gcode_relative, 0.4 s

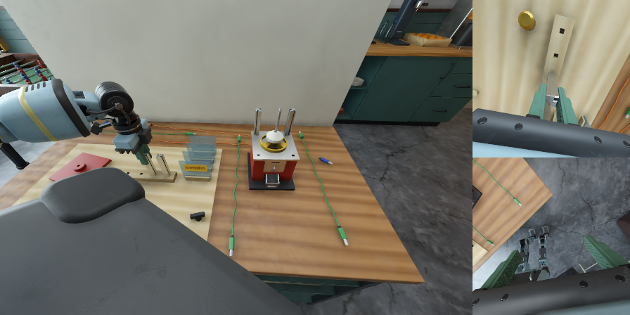R 378 -281 405, -1 1 -100, 0 -100 -1, 110. L 336 512 111, 0 0 -100, 87 48 0, 18. Base. Head 32 45. Camera 155 43 520, 60 37 -71, 53 -85 0

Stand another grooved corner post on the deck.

T2 G91 G1 X0.2 Y-0.3 Z35.6 A0.0 B0.0 C0.0 S0.0
